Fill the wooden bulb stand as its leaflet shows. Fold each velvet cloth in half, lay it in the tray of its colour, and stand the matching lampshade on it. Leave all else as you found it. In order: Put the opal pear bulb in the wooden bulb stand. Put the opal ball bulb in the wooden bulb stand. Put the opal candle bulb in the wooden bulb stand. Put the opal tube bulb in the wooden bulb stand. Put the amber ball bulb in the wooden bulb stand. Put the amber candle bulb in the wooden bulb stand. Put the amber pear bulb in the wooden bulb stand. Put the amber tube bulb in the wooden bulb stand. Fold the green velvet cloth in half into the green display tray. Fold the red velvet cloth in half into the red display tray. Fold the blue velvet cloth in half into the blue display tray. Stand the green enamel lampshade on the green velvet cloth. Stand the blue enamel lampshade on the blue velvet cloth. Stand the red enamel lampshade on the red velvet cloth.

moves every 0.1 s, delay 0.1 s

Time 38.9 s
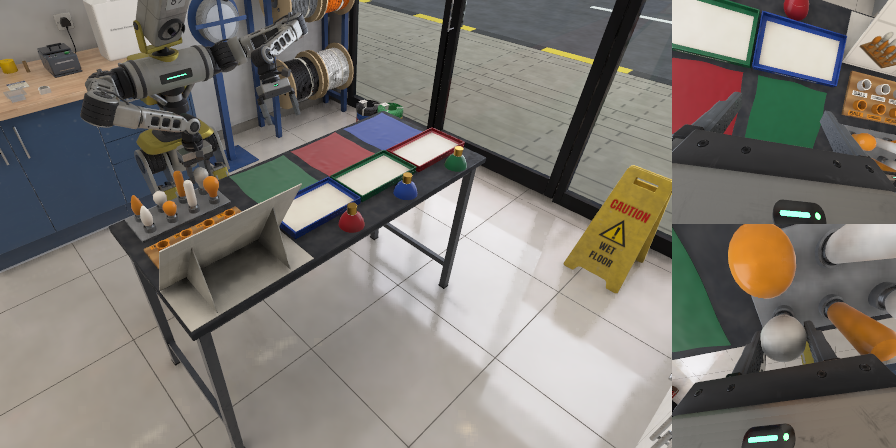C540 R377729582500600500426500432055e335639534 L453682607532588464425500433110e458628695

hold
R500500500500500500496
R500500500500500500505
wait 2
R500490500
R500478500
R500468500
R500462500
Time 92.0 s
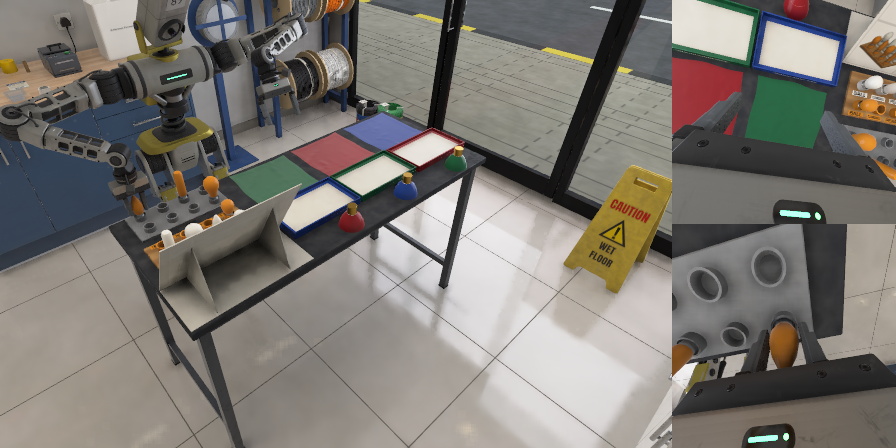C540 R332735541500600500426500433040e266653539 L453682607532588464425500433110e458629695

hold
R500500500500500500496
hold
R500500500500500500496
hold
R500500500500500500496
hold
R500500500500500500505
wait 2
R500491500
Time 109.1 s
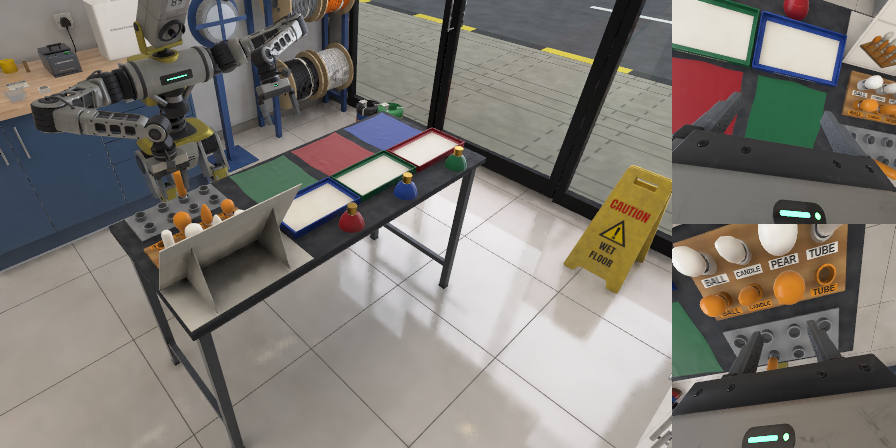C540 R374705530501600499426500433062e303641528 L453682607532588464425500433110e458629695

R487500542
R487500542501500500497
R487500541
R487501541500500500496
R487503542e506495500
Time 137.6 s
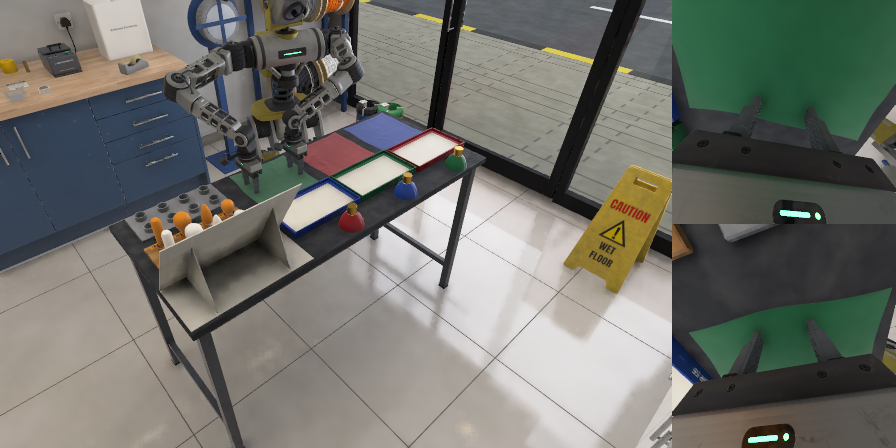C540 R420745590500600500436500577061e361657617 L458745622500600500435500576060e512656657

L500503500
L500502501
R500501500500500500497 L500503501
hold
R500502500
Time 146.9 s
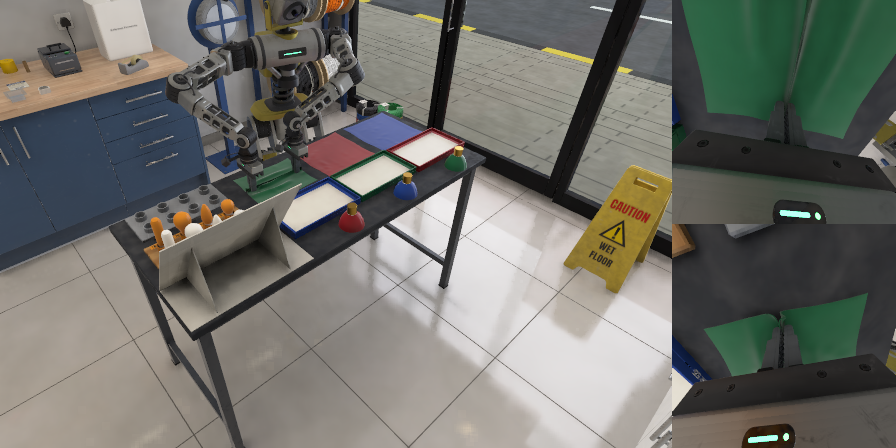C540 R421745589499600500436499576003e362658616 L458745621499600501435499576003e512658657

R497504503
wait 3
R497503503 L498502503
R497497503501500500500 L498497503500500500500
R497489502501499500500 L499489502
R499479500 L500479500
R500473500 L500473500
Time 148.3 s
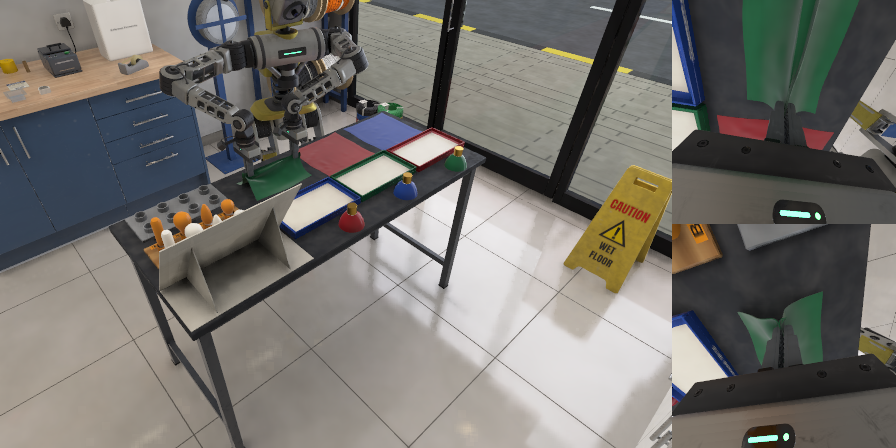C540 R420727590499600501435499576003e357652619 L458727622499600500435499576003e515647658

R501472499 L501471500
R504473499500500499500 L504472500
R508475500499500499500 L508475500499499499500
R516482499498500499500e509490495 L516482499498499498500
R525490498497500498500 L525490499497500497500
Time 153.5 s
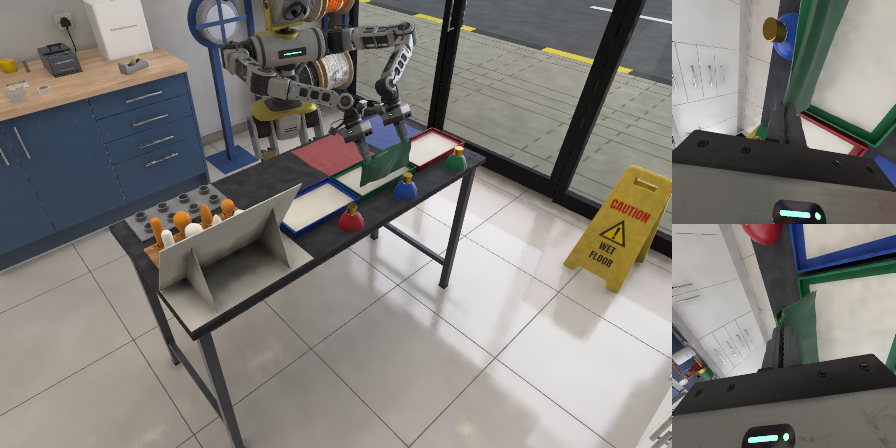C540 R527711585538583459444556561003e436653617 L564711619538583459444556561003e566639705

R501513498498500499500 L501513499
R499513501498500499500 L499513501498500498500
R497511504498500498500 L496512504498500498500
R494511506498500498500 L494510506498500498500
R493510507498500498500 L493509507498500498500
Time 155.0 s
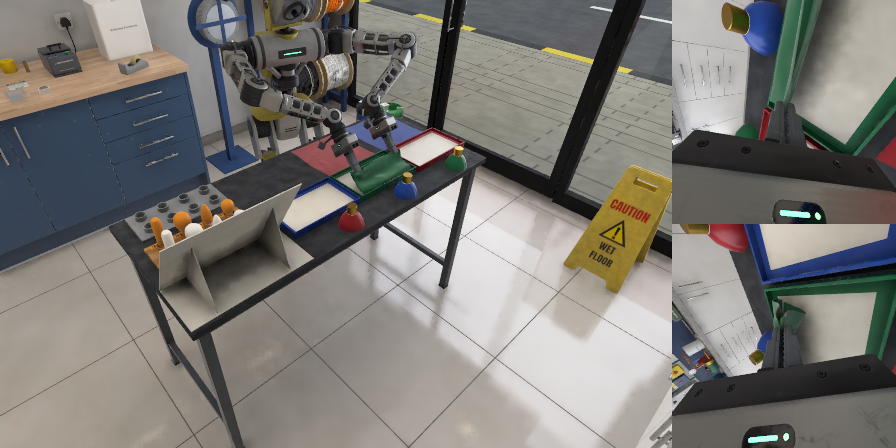C540 R519728594545575451449566555003e428660613 L556728628545575451449567555003e568650705

R493509507498500498500e496505499 L494509507499500498500
R493509508 L493510508498500498500
R492510508499500499500 L492509508
R492509508498500499500 L493509508499500499500
R493508508 L493508508499500499500
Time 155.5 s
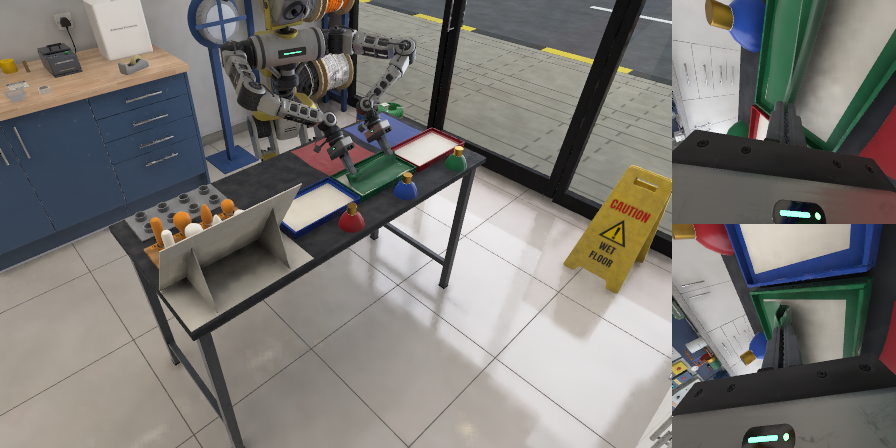C540 R515733598547572449451569553003e425663613 L552733632547572449451569553003e568656706

R493508508 L492508509
R493507508 L493507508
R493506507 L494506507
R495505505 L495505505
R497503503 L497503503
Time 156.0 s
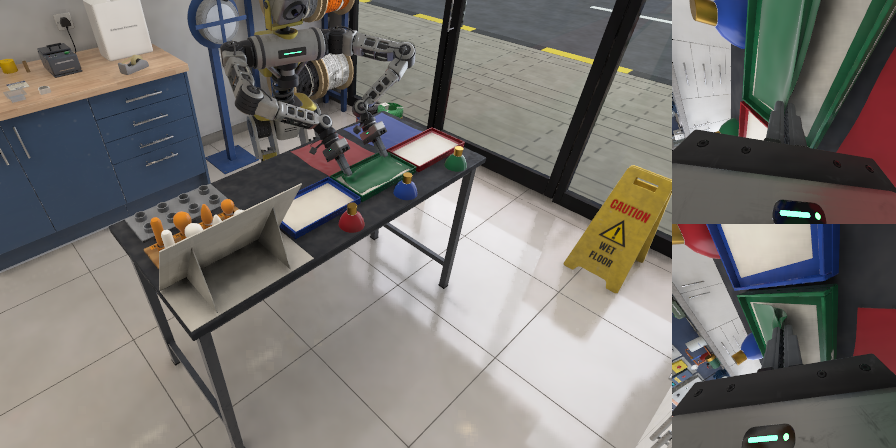C540 R511737602548571449451570552003e423666612 L548737636547571448451570552003e567659706

L499502502
hold
R500500500
hold
R500500500500500500517 L500500500500500500517
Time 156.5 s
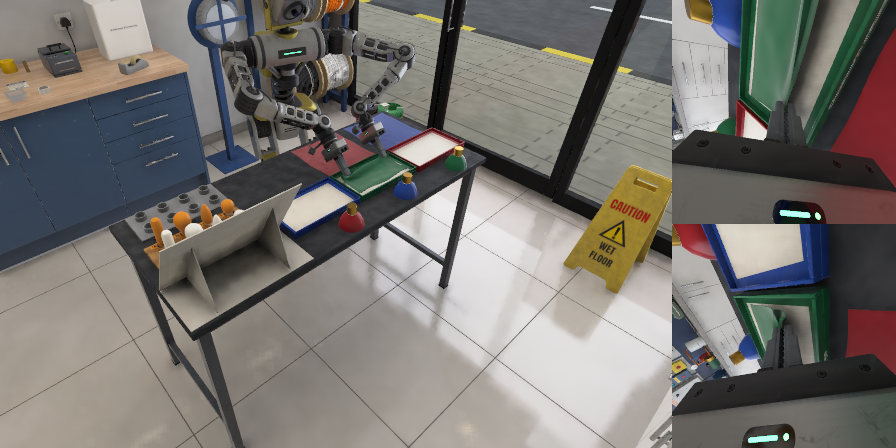C540 R510738603548571449451570552003e422667612 L547738637547571448451570552003e567660706

hold
hold
hold
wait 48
R496496505 L496495504
R491491509500500500503 L491490509500500500503
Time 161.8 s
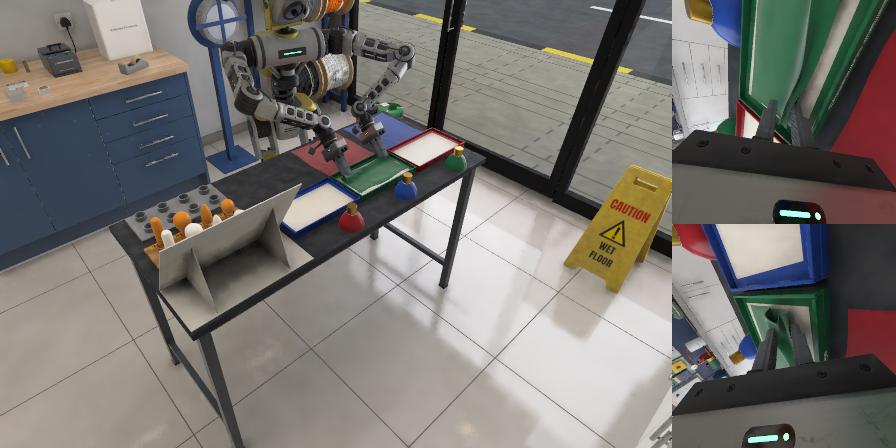C540 R510738604547571449451570552020e422667612 L547738637547571448451570552020e567660706

R488485513501501500500 L488485514501500501500
R486482516503501502504 L486482516503500502504
R485480516505500505500 L485480516506500504500
R485479516507500507506 L485479516508500507506
R484482517509500508500 L484481517509500508500
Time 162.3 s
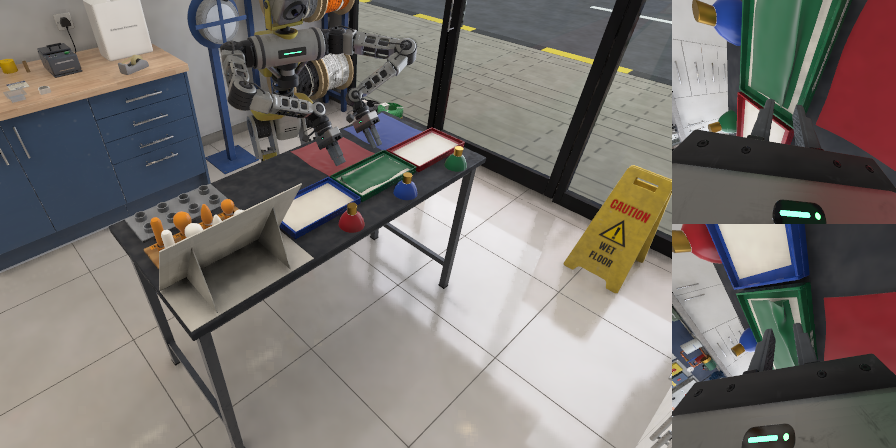C540 R503728611544576452448565556033e418661610 L539728645543577453448564557033e569656709

R483485520510500509507e495491498 L482485519510500509506e502485505
R482490520511500510500e497482498 L482491519510500509500e501487504
R482494520511500510506 L481494519510499509507
R482497520510500510500 L481497520511499510500
R482499520511499510507 L482499520511500510506
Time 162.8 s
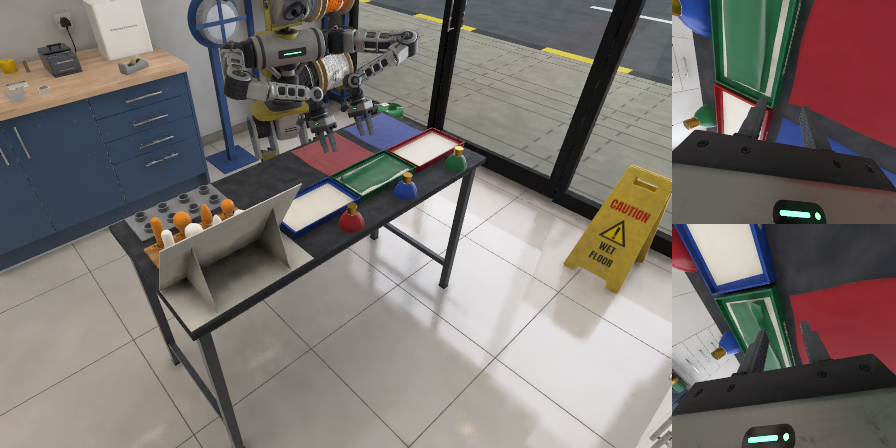C540 R493722622529590469439543567046e415652609 L529722656529591469438542566046e570649712

R482499519511500510500 L482499520510500510500
R481499519510500510507 L481499520510500510507
R482498520510500510500 L481499520511500509500
R482498519511500509504 L482498519510499509505
R484499517510500508500 L484498517509500508500
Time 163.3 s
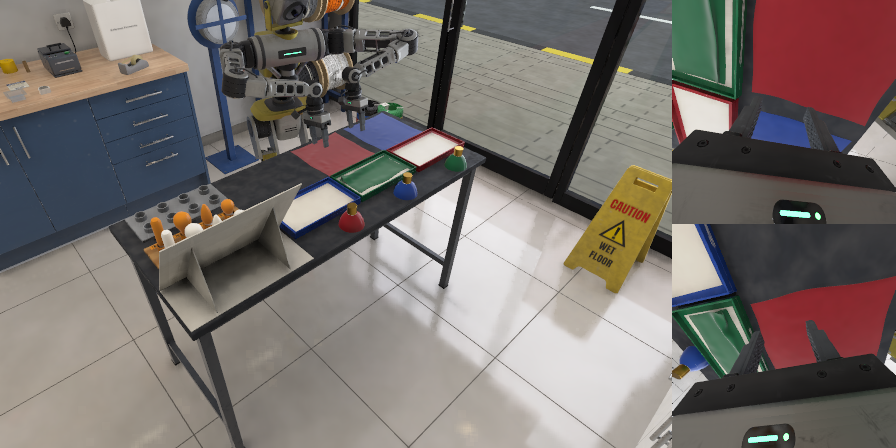C540 R482721633511599488433516572064e414650608 L519721667511599488433516572064e570648714

R486499515508500507500 L486499515508500507500
R490499511506500506500 L489499511506500506500
R493500507504500504500 L493499507504500504500e500497500
R497500504 L497500504502500502500
R499500501500500501503 L499500501501500501503
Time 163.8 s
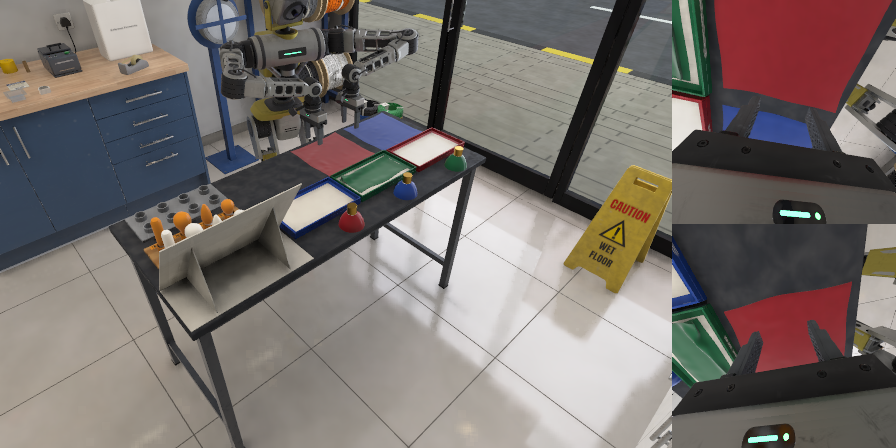C540 R476721639501600500432501573064e413651608 L513720674500600499432501573064e570648714

R500500500
R500500500500500500500
hold
hold
hold
R500507500 L500507500
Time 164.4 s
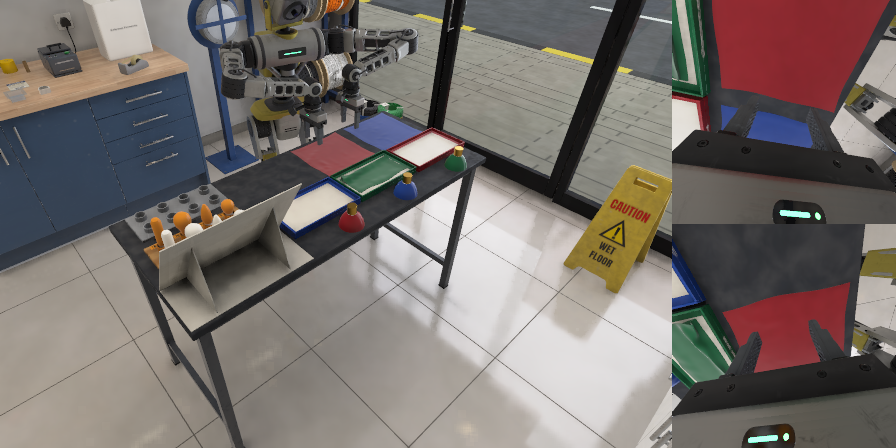C540 R476721640500600500432500573067e413651608 L513720674500600500432500573067e570648714

R500515500 L500515500
R501522500 L501522501
R501526500 L501527501
R501528501501499500500 L500529500
R501527501 L500528501500500499500
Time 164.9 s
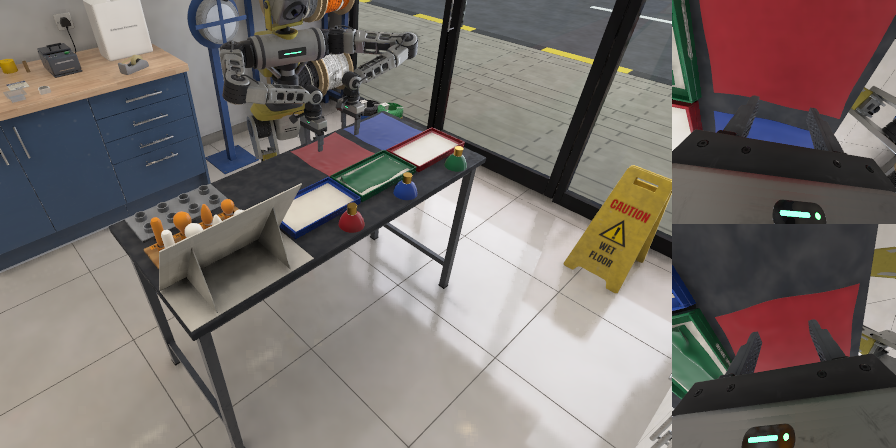C540 R476730640500600500432500573067e414656609 L513730674500600500432500573067e570653713

R500524500 L501524500
R500521500 L500520501
R500516500 L500516500e498505495
R500510500 L500511500
R500505500 L500505500
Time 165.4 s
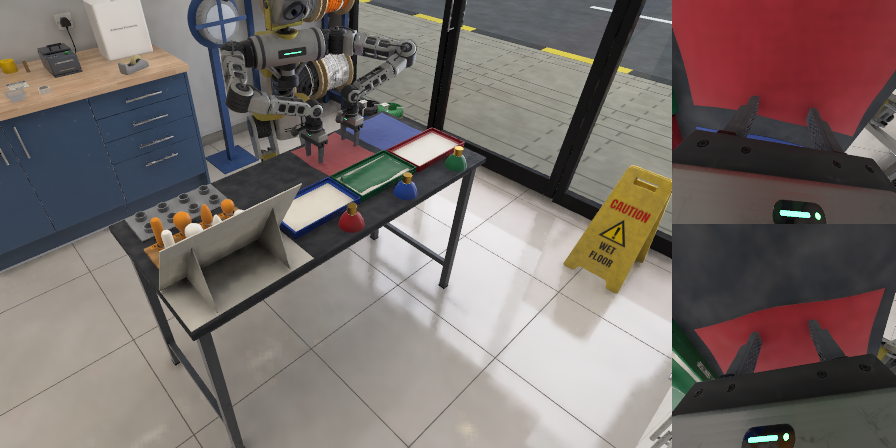C540 R477742640500600501431499573067e415663610 L513743674501600500432500573067e569659709

hold
hold
R500500500
R500501500 L500501500
R500503500 L501503500
R500505501 L501504500
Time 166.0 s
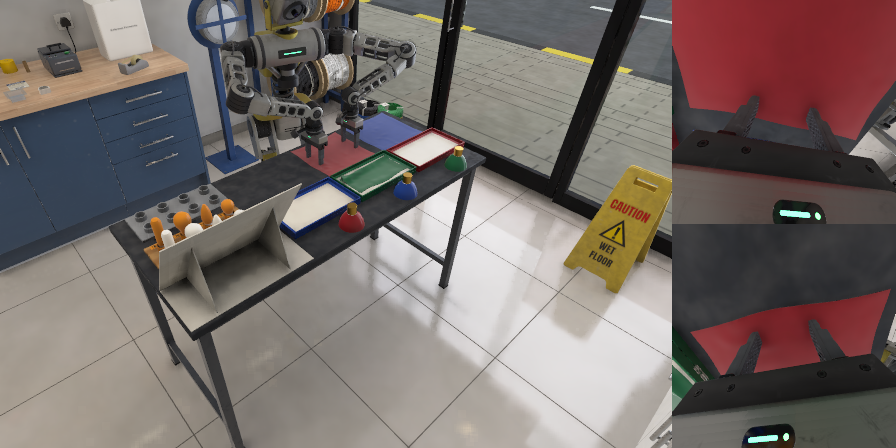C540 R477744640500600500431500573067e416664610 L513744674501600500432500573067e569659709

R500505501 L500503499500500501500
R499504500
R499503500 L500501500
R499504500 L500502500
L500503500500500500497
L500503500501500500496
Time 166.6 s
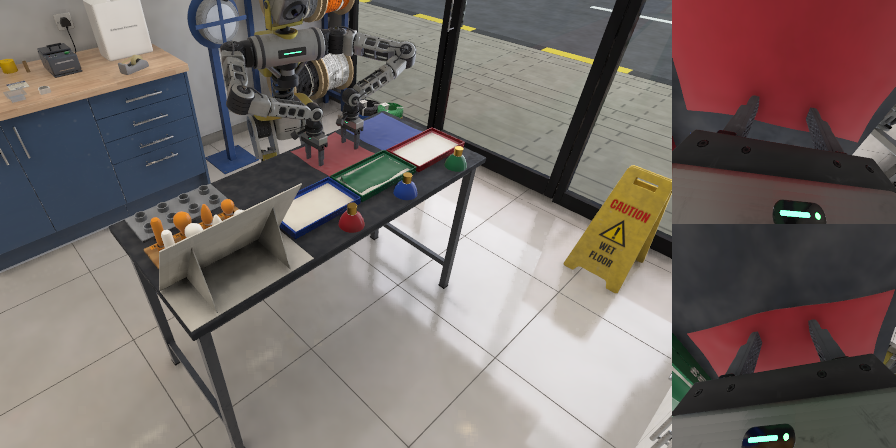C540 R477745640500600500431500573067e416665610 L513745674500600500432500573067e569660709

R499503500
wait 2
L500504500
hold
L500504500500500500503
hold
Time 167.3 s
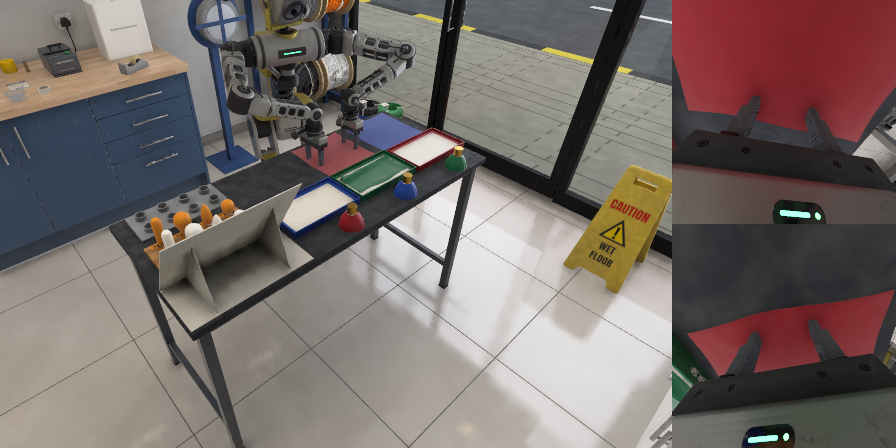C540 R477745640500600500431500573067e416665610 L513745674500600500431500573064e568660709

L500504501
hold
hold
R499504500500500500495 L500504501500500501495
hold
R500503499 L500503501
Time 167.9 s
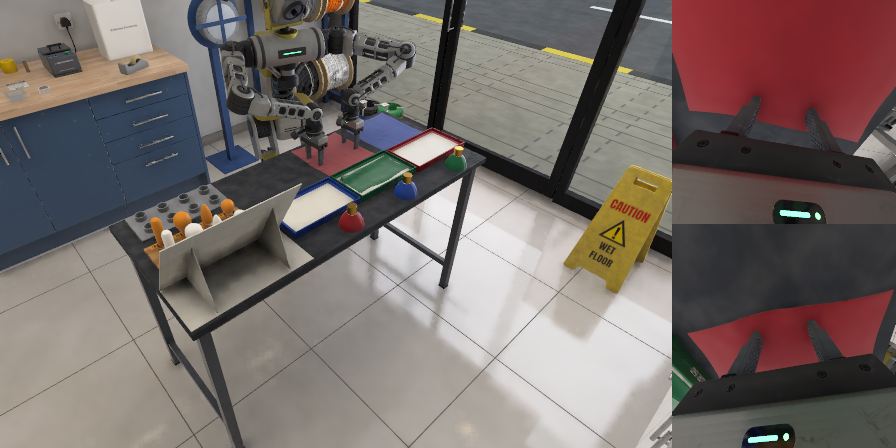C540 R476745640500600500431500572063e416665610 L513745674500600500432500573062e569660709

hold
R500503499500500500494 L500504501501500500494
hold
hold
R500504500
R500504500500500500494 L500503501500500500494
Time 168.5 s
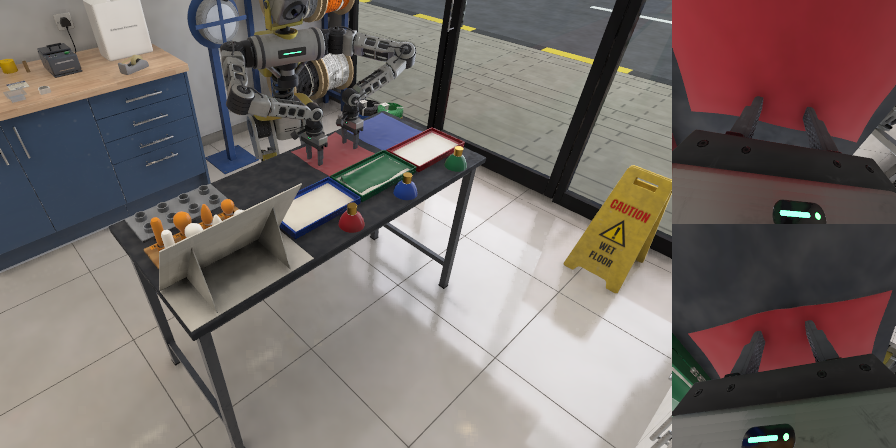C540 R477745640500600500431500572058e416665610 L513745674500600500432500573057e568660709

hold
L500504500
hold
R500503499500500500493 L501504500500500501494
hold
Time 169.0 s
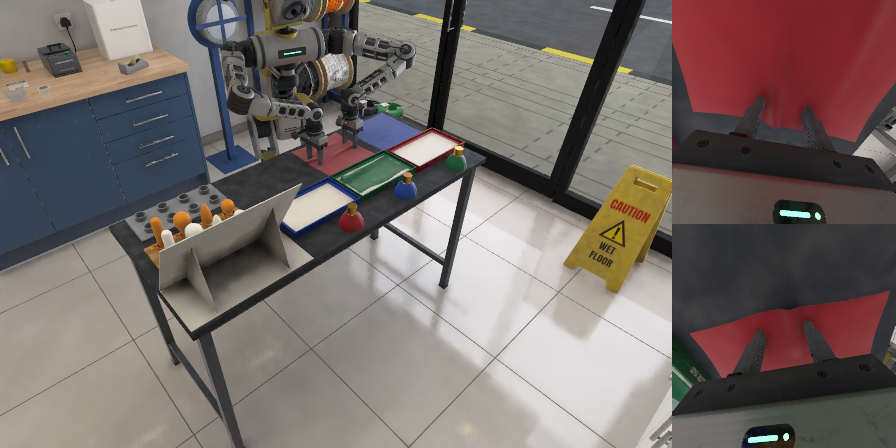C540 R477745640500600500431500572053e416665610 L513745674500600500432500573052e568660709

hold
R499504499 L500504501501499500500
R499504499500500500494 L500504501501499500494
hold
hold
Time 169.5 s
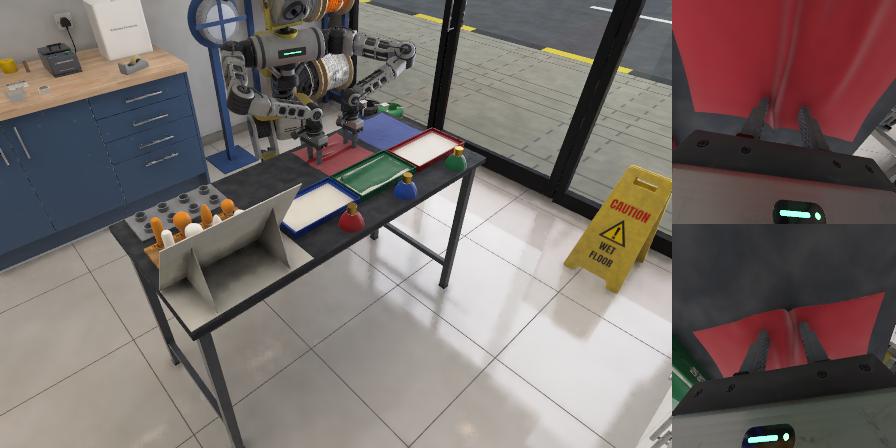C540 R477745640500600500431500572043e416665610 L513745674500600500431500573042e568660709

R500503499
R500503499500500500494 L500504501501500500494
hold
hold
R499504499
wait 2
R500504499500500500493 L500504501500500501493
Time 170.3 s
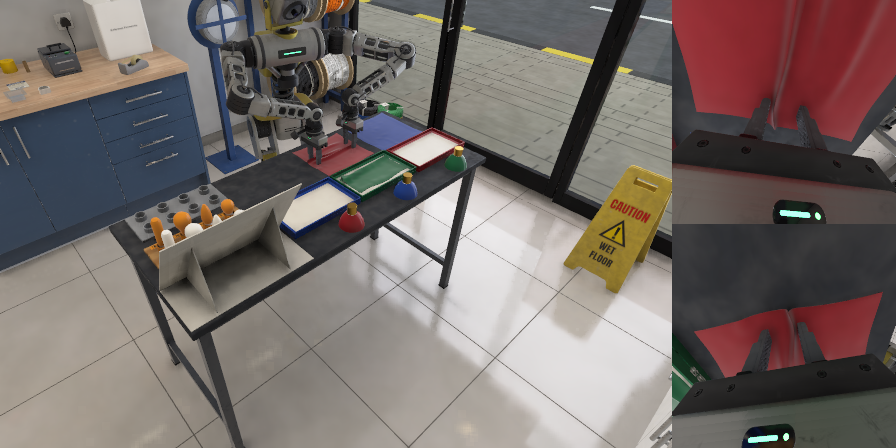C540 R477745640500600500431500572038e416665610 L513745674500600500431500573038e568660709

hold
hold
R499503500
R499503500500500500494 L501504501501500500494
R500504499
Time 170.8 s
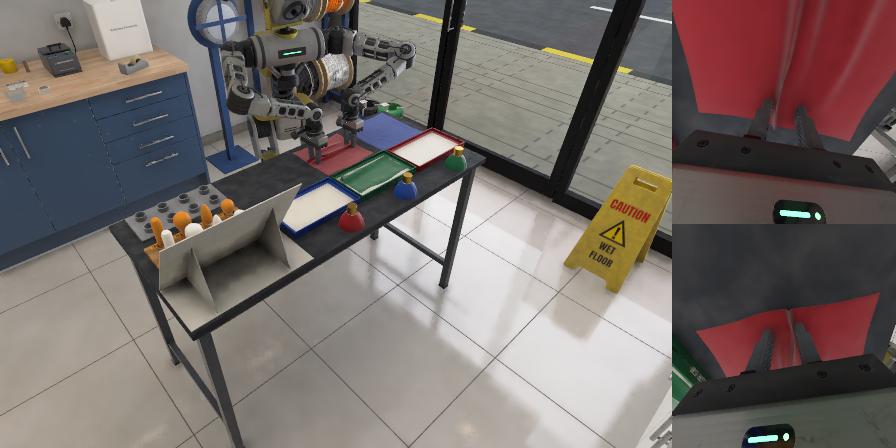C540 R477745640500600500431500572027e416665610 L513745674500600500431500573028e569660709

R500504499
hold
R500504499500500500494 L500504501500500500493
hold
hold
R500503499
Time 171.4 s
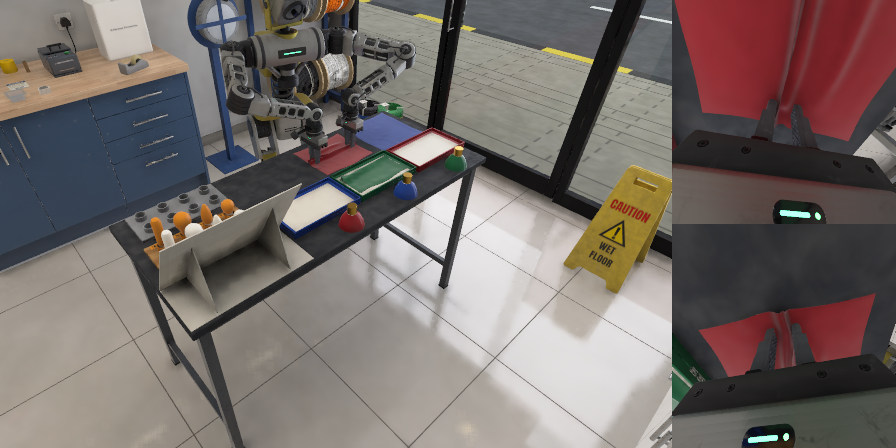C540 R477745640500600500431500572023e416665610 L513745674500600500431501573021e568660709

R500503499500500500493 L501504501501500501494
R500504499
hold
hold
R500504499500500500494 L500504501500500500495
hold
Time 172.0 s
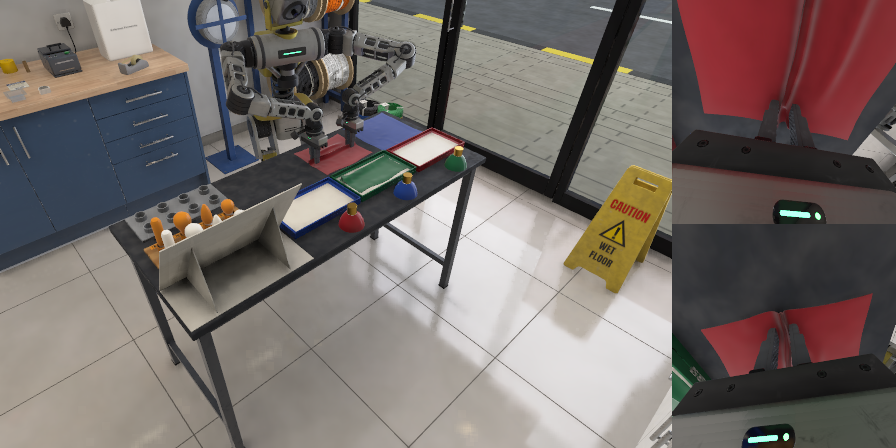C540 R477745640500600500431500572017e416665610 L513745674500600500432500573016e569660709

L500504501
hold
R499503499500500500496 L500504501501499500495
hold
R500504499
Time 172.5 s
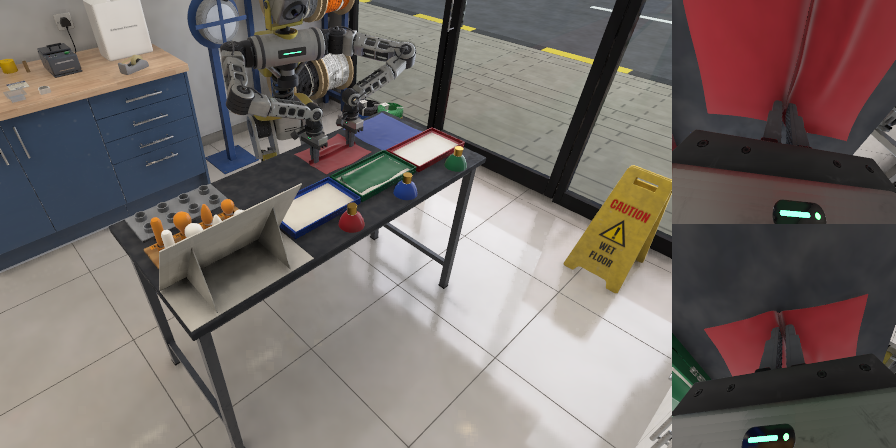C540 R477745640501600500431500572007e416665610 L513745674500600500431500573007e568660709

hold
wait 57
R500500500 L500500500500500500500
hold
R500501499500500500495 L501501499500500500495
hold
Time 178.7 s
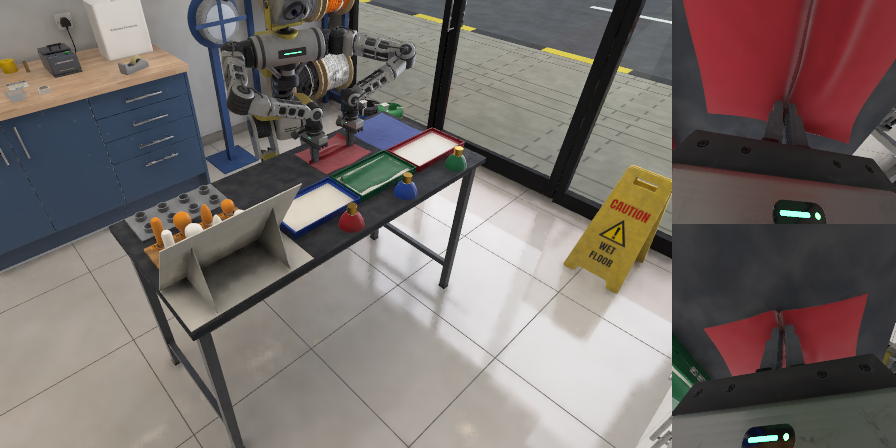C540 R477745640500600500431500572006e416665610 L513745674500600500431500573006e568660709

R500501500500500500507 L500501500500500500509
hold
hold
hold
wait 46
R500501500500500500494 L500500500500500500494
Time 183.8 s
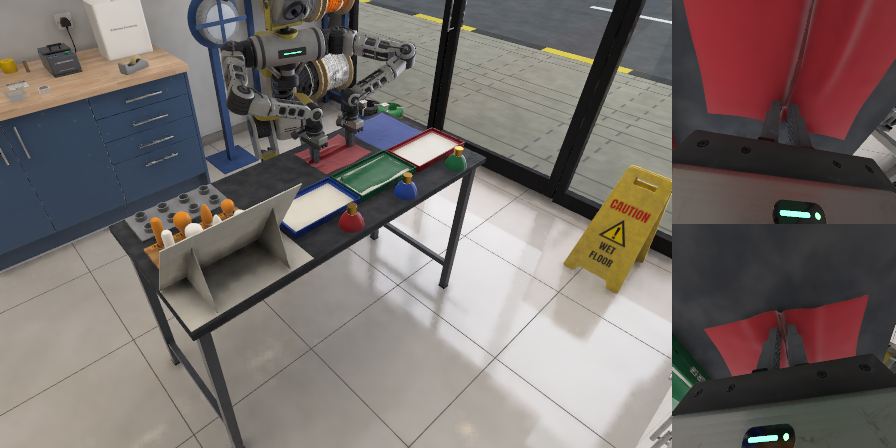C540 R477745640500600500431500572012e416665610 L513745674501600500431500573012e568660709

R500501500500500500494 L500500500500500500494
R500500500500500500495 L500501500500500500494
hold
hold
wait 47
R500496500500501500500 L500496500500500501500
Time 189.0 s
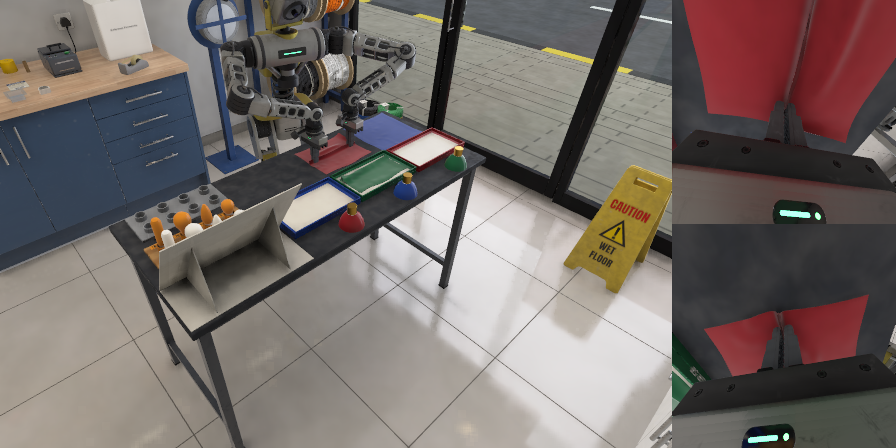C540 R477745640500600500431500572004e416665610 L513745674501600500431500573004e568660709

R499489500500502500500 L501490501500501501500
R499481499 L501482501
R500475499 L500475500
R501472499 L501472500
R500472499 L501472500
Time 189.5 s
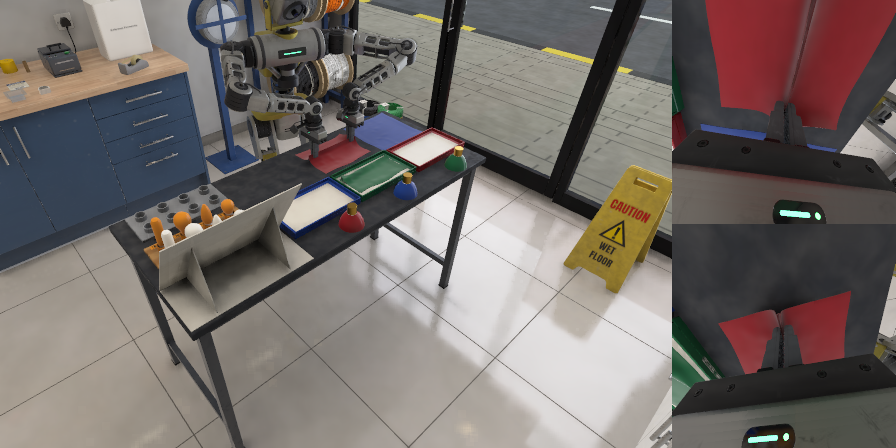C540 R477737640501600500432500574004e415661609 L513738674500600500432500573003e569656712

R500472499 L501472500
R500472499 L501473499
R501473499 L500473499e501485504
R501473499 L501472499e500484504
R501472498 L502472498e500484505
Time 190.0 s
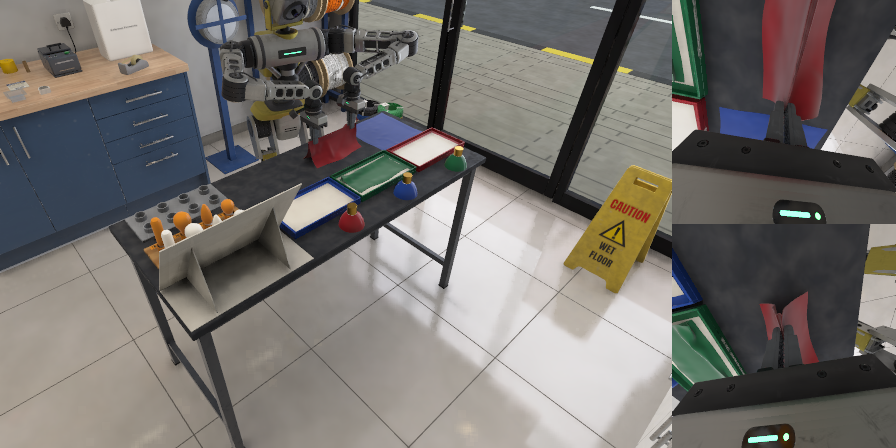C540 R477722640501600500432500574004e413653608 L514722674500600500432500573004e570649715

R502474497499501500500 L504474496500501500500
R505480495497504499500 L509480490498504499500
R508487493496506498500 L514487484496506497500
R510493491495507497500 L516493481495507496500
R510497490495508496500 L517498480495507496500
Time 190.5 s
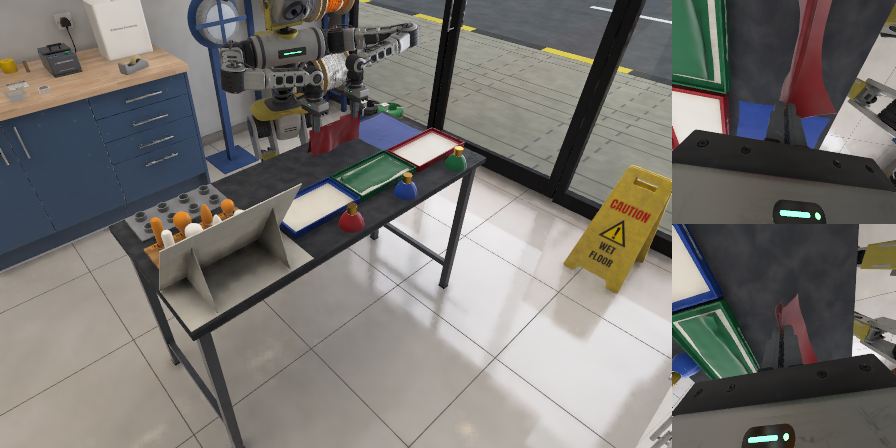C540 R479709637502600497436504577004e413646609 L517710670501600497436503577003e570643718

R510499491495508496500 L518499480495508496500
R510499491494507497500 L518499479494508496500
R510499490494507497500 L517499479494507497500
R509499491495508496500 L516499480495507497500
R508499492495507496500 L515499482495507496500
